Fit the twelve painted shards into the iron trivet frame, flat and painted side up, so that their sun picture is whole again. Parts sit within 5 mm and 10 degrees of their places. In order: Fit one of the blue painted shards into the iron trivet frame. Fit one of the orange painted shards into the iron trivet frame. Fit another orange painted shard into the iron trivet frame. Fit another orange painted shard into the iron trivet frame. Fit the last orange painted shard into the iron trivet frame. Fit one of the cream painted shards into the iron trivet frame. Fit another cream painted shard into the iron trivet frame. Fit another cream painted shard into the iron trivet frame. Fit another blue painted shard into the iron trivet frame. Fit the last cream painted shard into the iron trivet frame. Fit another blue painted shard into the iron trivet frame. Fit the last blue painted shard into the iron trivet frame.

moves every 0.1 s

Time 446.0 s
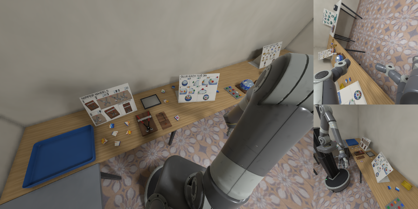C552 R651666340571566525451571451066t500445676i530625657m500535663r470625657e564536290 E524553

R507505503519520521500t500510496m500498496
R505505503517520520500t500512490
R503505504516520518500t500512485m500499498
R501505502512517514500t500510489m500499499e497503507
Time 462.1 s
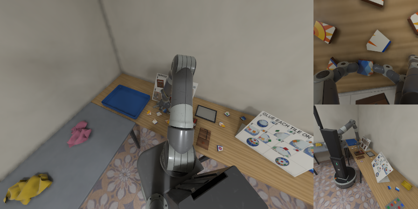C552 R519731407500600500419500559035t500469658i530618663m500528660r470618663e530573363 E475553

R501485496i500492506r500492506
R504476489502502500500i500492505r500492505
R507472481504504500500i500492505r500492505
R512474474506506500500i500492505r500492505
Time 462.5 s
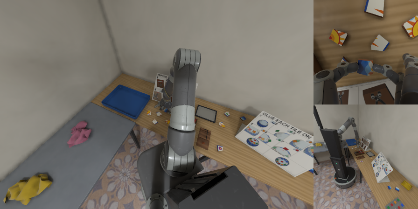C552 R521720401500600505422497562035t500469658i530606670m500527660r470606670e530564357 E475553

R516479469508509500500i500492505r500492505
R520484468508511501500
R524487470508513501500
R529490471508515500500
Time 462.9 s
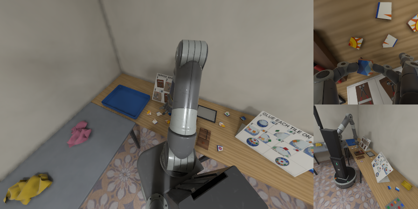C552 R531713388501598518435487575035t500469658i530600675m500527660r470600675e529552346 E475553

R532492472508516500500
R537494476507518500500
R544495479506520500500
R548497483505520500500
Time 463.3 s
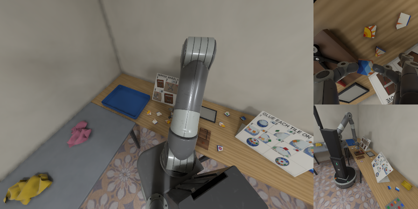C552 R549710377507596527459478589035t500469658i530600675m500527660r470600675e533547341 E475553

R551498488503521501500
R554499495500521502500
R555500501498520502500
R553502505496518503500
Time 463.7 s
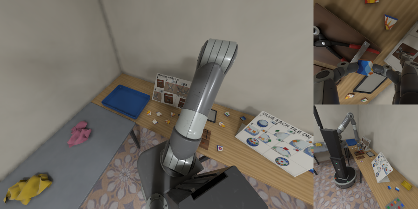C552 R573710376512596524489478597035t500469658i530600675m500527660r470600675e548548338 E475553

R551503508496517504500
R550503512495516505500
R548504514494515505500
R545505517495513505500
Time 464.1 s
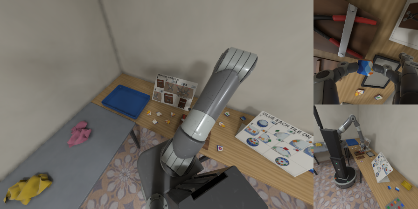C552 R593712381510599514512485598035t500469658i530600675m500527660r470600675e565554335 E475553

R542506518495511505500
R541508519494510505500
R538510520494509505500
R532513519496507504500
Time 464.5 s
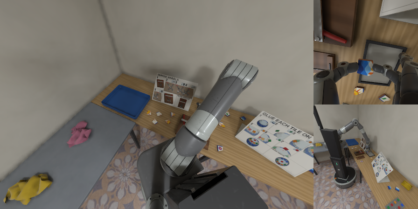C552 R613716390502600502530497595035t500469658i530600675m500527660r470600675e576566338 E475553

R526515516497505503500
R517515511
R509514506
R503508502500500499500
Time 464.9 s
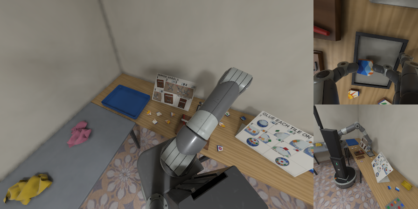C552 R619723394500600500533500594035t500469658i530600675m500527660r470600675e582578342 E475553

hold
hold
hold
Rt500511495i500505497r500505497
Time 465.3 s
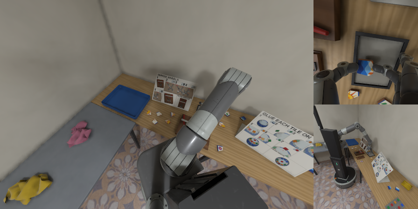C552 R619723394500600500533500594035t500469658i530600675m500527660r470600675e582578343 E475553

R500500500i500509494r500509494
Ri500509494r500509494
Ri500509494r500509494
Ri500509494r500509494
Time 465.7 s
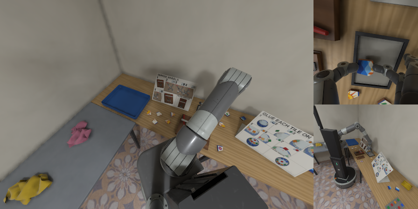C552 R619723394501600500533500594035t500469658i530610668m500528660r470610668e582578343 E475553

Ri500509494r500509494
Ri500509493r500509493
Ri500508493r500508493
hold
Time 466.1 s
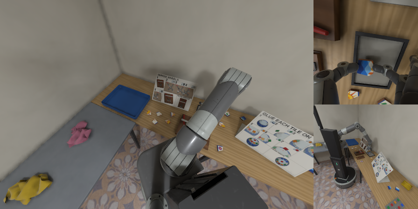C552 R619723394501600500533500594035t500469658i530621660m500528660r470621660e582578343 E475553

hold
R497501499500500501500
R494503498500501501500
R493504498
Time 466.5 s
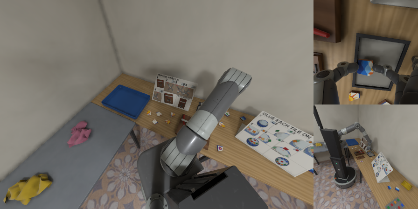C552 R618724394500600500534500594035t500469658i530623658m500528660r470623658e582578343 E475553

R494503498
R497504499
R499505500
R500505500500500501500
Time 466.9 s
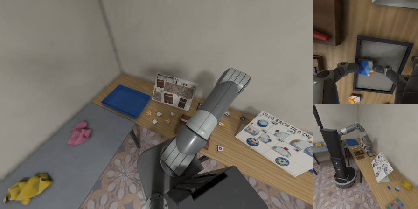C552 R616726394499600500534500594035t500469658i530623658m500528660r470623658e581579344 E475553

R500504500
hold
R500502500
R500503500
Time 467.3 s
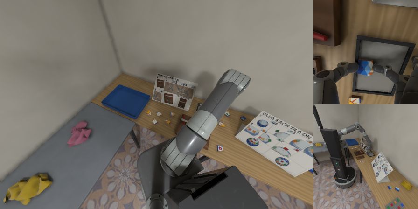C552 R616727394499600500534501594035t500469658i530623658m500528660r470623658e582580344 E475553

R500503500
R500502500
R499502500
hold
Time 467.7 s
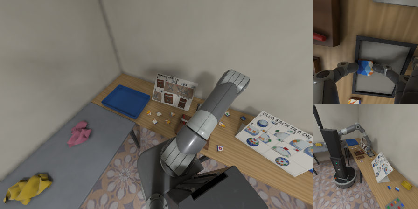C552 R616728394499600500534501594035t500469658i530623658m500528660r470623658e583581344 E475553

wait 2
Rt500506498m500492497
Rt500501500m500499500
Rt500498500m500501500
Rt500497500m500503500
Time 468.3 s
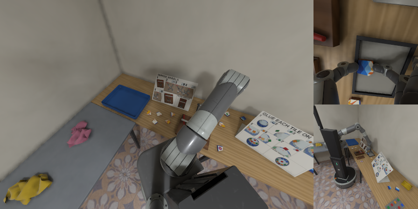C552 R616728394499600500534501594035t500469659i530623658m500528660r470623658e582581344 E475553

Rt500495500m500505500
Ri500501500r500501500
Rt500498500i500501499r500501499
hold
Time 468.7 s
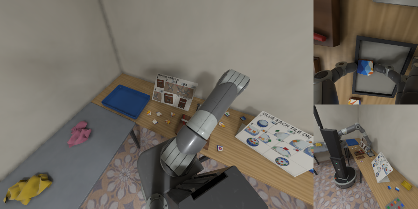C552 R616728394499600500534501594044t500465658i530624657m500532661r470624657e582581344 E475553

hold
Ri500501499r500501499
hold
hold
R498492499t500499500m500501500
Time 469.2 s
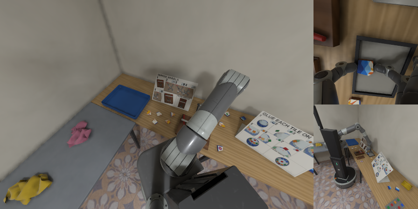C552 R616728393499600500534501594044t500465658i530624657m500533661r470624657e582581344 E475553

R495484497500500499500
R487478494503500497500
R477477489507500495500
R469477486510499492500
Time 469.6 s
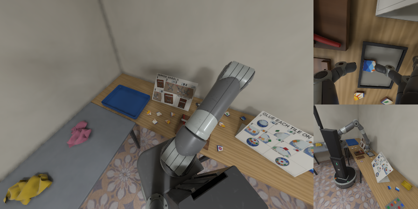C552 R611720391503600505534494594046t500464658i530624657m500533661r470624657e577569340 E475553

R462479484511498491500
R456482485511497492500
R453484484510495493500
R448485484508493496500
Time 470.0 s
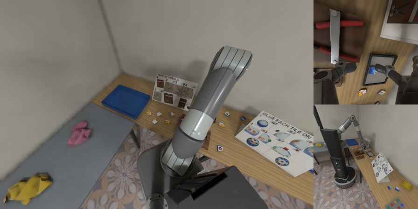C552 R589710383515596525526472593046t500464658i530624657m500534661r470624657e561553337 E475553

R445487485505491499500
R443490486502489502500
R442493488500488504500
R441496490499487504500
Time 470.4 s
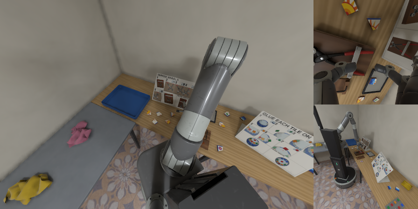C552 R563706377508595530510469595046t500464658i530624657m500534661r470624657e550545333 E475553

R441500491499485505500
R442505493499484506500
R445510493499485507500
R452515494498487507500
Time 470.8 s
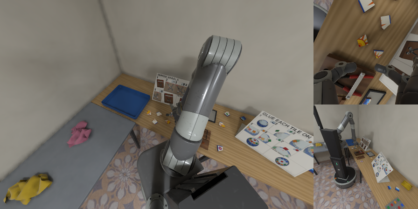C552 R541708374496595530493470595046t500464658i530624657m500534661r470624657e546545334 E475553

R463518495498490507500
R476518496499494506500
R488515497
R495509499500499502500
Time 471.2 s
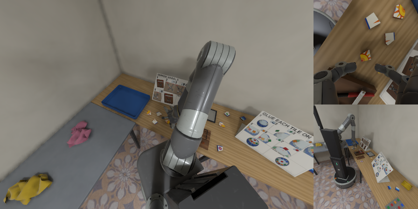C552 R528716372486595527485471595046t500464658i530624657m500534661r470624657e549552341 E475553

R498503500
hold
hold
R499503502497500498500
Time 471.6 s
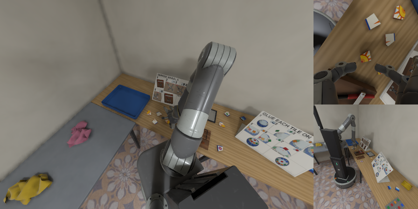C552 R528716372486595526485472595046t500464658i530624657m500534661r470624657e550553342 E475553

R498507504493500496500
R496511507490500495500
R496514508489500494500
R497516508489501494500
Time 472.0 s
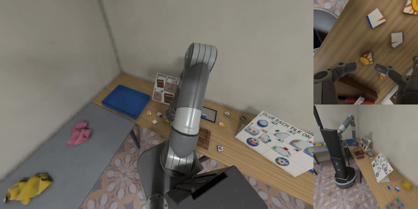C552 R527722374493599512484487598046t500464658i530624657m500534661r470624657e539555348 E475553

R497517507489501494500
R497517505491500495500
R498515503495500496500
R500512501498500497500
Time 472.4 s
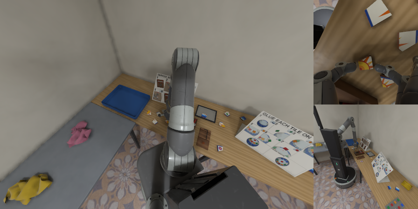C552 R526729376500600500484500599046t500464658i530624657m500534661r470624657e528562356 E475553

R500508500
R500504501
hold
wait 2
Rt500504500m500494500
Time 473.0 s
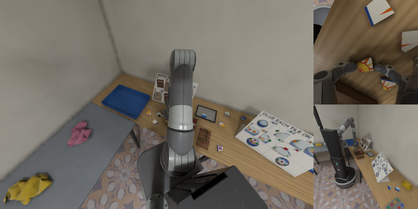C552 R526731376500600500484500599046t500464658i530624657m500533661r470624657e526564358 E475553

hold
Rm500494500
Rt500506499m500494499
Rm500494500
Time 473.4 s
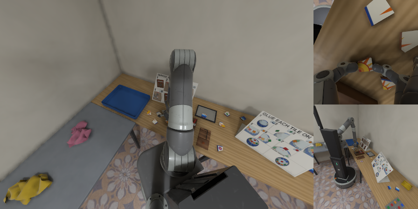C552 R526731376500600500484500599034t500469658i530624657m500526660r470624657e526564358 E475553

Rt500500499m500499500
Rt500502498i500499502m500494497r500499502
Rt500506497i500496504m500489494r500496504
Rt500509497i500493506m500485493r500493506
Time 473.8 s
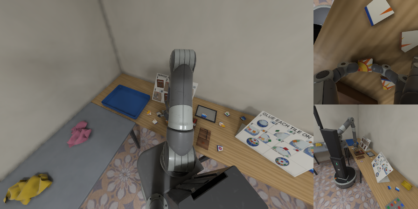C552 R526730376500600500484500599032t500469658i530622659m500525660r470622659e526564358 E475553

Ri500493506r500493506
R500496499t500511496i500492506m500484493r500492506
R500489498i500492506r500492506
R502480493501499500500i500492506r500492506
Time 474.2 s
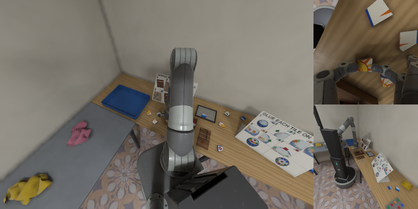C552 R527727375500600501484499599031t500470658i530613666m500524660r470613666e526562356 E475553

R506472485502497500500i500492505r500492505
R517470477504494500500i500492505r500492505
R531472471504489499500i500492505r500492505
R542476471503487498500i500492504r500492504
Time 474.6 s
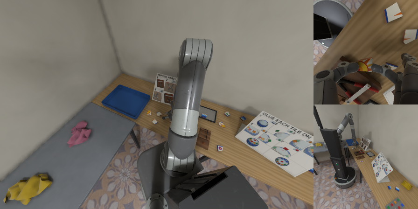C552 R534716367501600506474495596031t500470658i530604672m500524660r470604672e532549344 E475553

R550481477503486497500
R552487484503486495500
R551491490504487494500i500496502r500496502
R546493495506489493500
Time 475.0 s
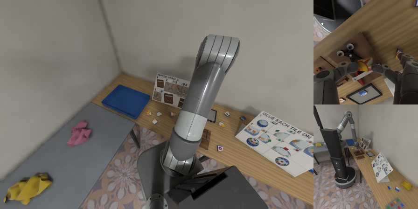C552 R559709359506599514451491587031t500470658i530597675m500524660r470597675e544544333 E475553

R541495499506490492500
R539496503505491491500
R541497507504491491500
R544498511502490492500
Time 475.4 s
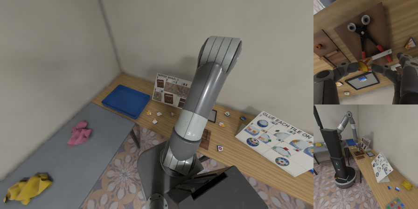C552 R578707361515596523437491577031t500470658i530595676m500524660r470595676e547544333 E475553

R546499514498490495500
R543500516496491497500
R536501516496493498500
R529501516496494499500
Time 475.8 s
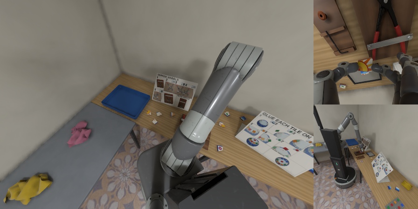C552 R595708368516597519427498569031t500470658i530595676m500524660r470595676e560547329 E475553

R526501517496494500500
R529503521496493501500e542517482
R533504527495492503500e543524485
R532506532495492504500e542531491
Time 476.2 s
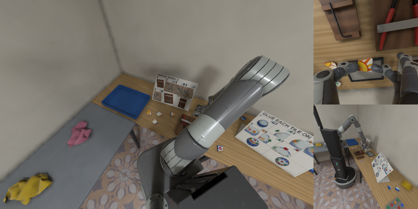C552 R609709378511599513420501560031t500470658i530595676m500524660r470595676e579555322 E475553

R529509534495493505500e537536500
R525512536494493505500e530541510
R521514538494494505500e522544518
R516517536495496504500e514542522
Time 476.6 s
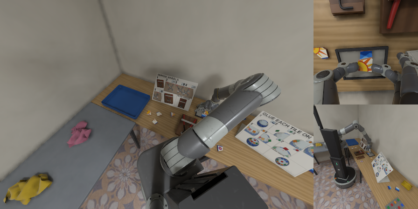C552 R619715394502600504414500552031t500470658i530595676m500524660r470595676e593573325 E475553

R510518531496497503500e508539524
R505517521e504529519
R502515513500500500500
R501510505
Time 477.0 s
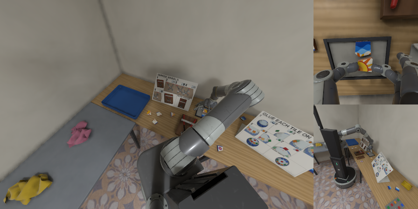C552 R621722403499600501413499550031t500470658i530595676m500524660r470595676e595587333 E475553

hold
hold
hold
Rt500511495i500506497r500506497
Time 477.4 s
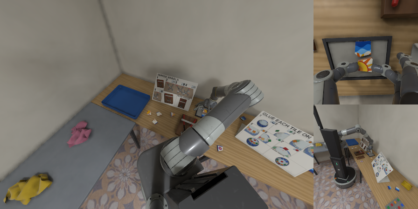C552 R621723403500600501413499550031t500470658i530595676m500524660r470595676e595587334 E475553

R500500500499500500500i500510495r500510495
hold
Ri500509495r500509495
Ri500509494r500509494
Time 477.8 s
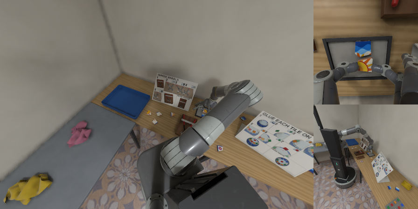C552 R621723403500600500413500550031t500470658i530607670m500524660r470607670e595587334 E475553

Ri500509494m500484493r500509494
Ri500509494r500509494
Ri500509493r500509493
hold
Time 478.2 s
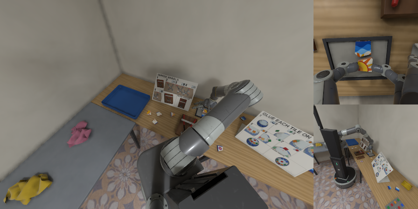C552 R621723403500600500413500550031t500470658i530617664m500525660r470617664e595587334 E475553

hold
R499502501500500499500
R498505501499500498500
R498506501
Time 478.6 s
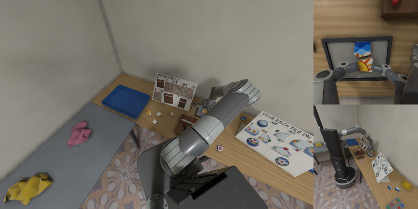C552 R620724403501600499413501550031t500470658i530620661m500525660r470620661e594588335 E475553

R500505500
R501504499
R500504499
R499503499
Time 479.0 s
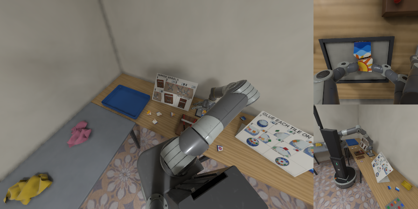C552 R621726403502600499413502550031t500470658i530620660m500525660r470620661e594589336 E475553

R499502499
R500502499
R500504500
R500504500
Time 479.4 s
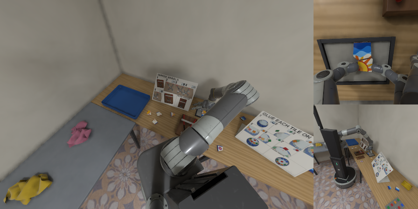C552 R621728403502600499413502550031t500470658i530620660m500525660r470620661e594590336 E475553

hold
R500500500
R500500500
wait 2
Rt500508497i500504497m500488495r500504497
Rt500503499i500501499m500496499r500501499
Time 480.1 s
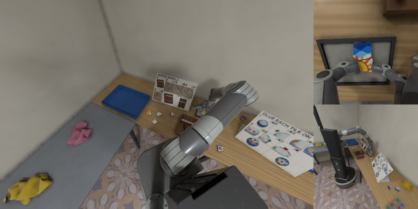C552 R621728403502600499413502550031t500470658i530623659m500525660r470623659e595591337 E475553

Rt500499500i500499501m500501500r500499501
Rt500497500m500502500
Rt500496500m500504500
Rt500496500i500500499m500506500r500500499
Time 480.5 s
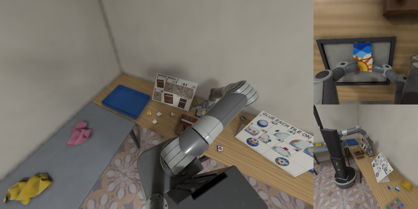C552 R621728403502600499413502550036t500468658i530621660m500527661r470620660e595590337 E475553

Rt500498500i500502498r500502498
Ri500504497r500504497
hold
Rt500501500
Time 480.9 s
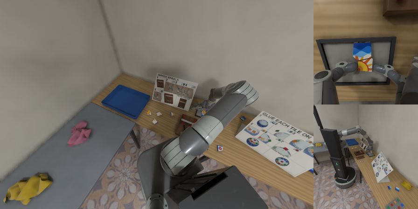C552 R621728403502600499413502550042t500466658i530625657m500531661r470625657e595590336 E475553

hold
hold
R500493498t500499500m500501500
R500485494501500499500i500500499r500500499
R499479487505500498500
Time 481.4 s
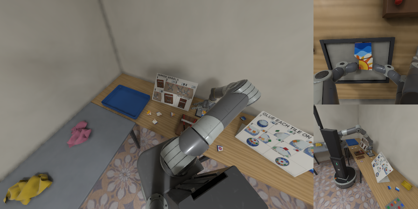C552 R621725402502600500413502550042t500466658i530624658m500532661r470624658e594587335 E475553

R497478480509500496500t500499500i500501499r500501499
R493481474512500494500
R487484472513500494500
R480488474513500495500
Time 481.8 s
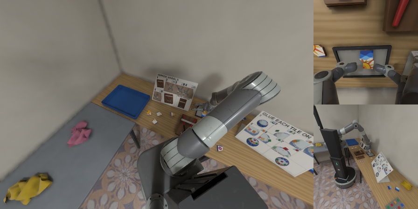C552 R618716392510598517414500550043t500466658i530625657m500532661r470625657e590569325 E475553

R475491476512500496500
R465492479508499497500
R456492482504498499500
R450494486501496499500
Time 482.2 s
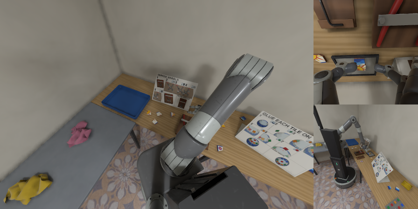C552 R603712382514594530413497549043t500466658i530625657m500532661r470625657e573556330 E475553

R445496490498493499500e451486522
R442498497497490499500e454490519
R441499501497488498500e452493519
R441500506497486497500
